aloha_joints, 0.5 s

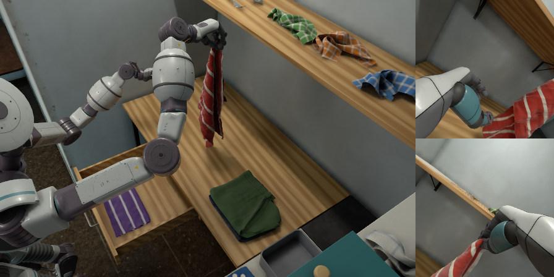R joints 125 14 -62 71 37 -76 43, 954 39 1494, 54 -1 -84, 84 9 53, 0, tips 22 53 154, 33 65 156, 7 60 153. L joints 59 32 -1 92 70 -59 48, 877 299 1157, 29 -90 -32, -95 -30 -2, 43, tips 22 -26 153, 30 -89 155, 6 -89 154. Torso joints 473. Base. Camera 235 -977 2212, 39 58 -71, 84 -54 2
[1.037, 0.563, -0.021, 1.600, 1.224, -1.025, 0.834, 0.36, 0.022, -0.026, 0.153, 0.030, -0.089, 0.155, 0.006, -0.089, 0.154, 2.178, 0.240, -1.077, 1.236, 0.640, -1.332, 0.751, 0.00, 0.022, 0.053, 0.154, 0.033, 0.065, 0.156, 0.007, 0.060, 0.153, 0.473, 0.000, 0.000, 0.000]

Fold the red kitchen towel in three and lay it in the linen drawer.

[1.031, 0.565, -0.014, 1.605, 1.227, -1.027, 0.845, 0.36, 0.022, -0.025, 0.153, 0.030, -0.089, 0.155, 0.006, -0.089, 0.154, 2.178, 0.240, -1.078, 1.236, 0.639, -1.332, 0.751, 0.00, 0.025, 0.084, 0.139, 0.028, 0.042, 0.145, 0.007, 0.052, 0.149, 0.473, 0.000, 0.000, 0.000]
